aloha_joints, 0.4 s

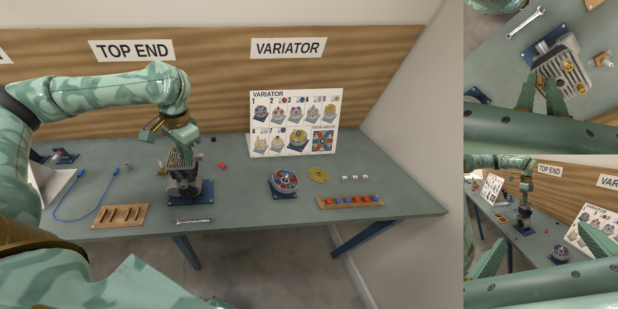R joints 10 38 29 131 -89 97 -87, 353 -235 352, 25 96 -12, 91 -19 36, 110. L joints 102 68 -89 124 132 -115 76, 393 299 222, 0 1 -100, 31 95 1, 17. Torso joints 323. Base. Camera 146 35 562, 65 30 -70, 43 -90 0
[1.775, 1.190, -1.553, 2.170, 2.301, -2.001, 1.333, 0.16, 0.179, 0.661, 0.511, 2.278, -1.548, 1.684, -1.514, 1.00, 0.323, 0.000, 0.000, 0.000]

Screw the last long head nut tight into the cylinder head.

[1.701, 1.187, -1.469, 2.171, 2.307, -2.042, 0.807, 0.00, 0.179, 0.661, 0.511, 2.278, -1.548, 1.684, -1.514, 1.00, 0.323, 0.000, 0.000, 0.000]
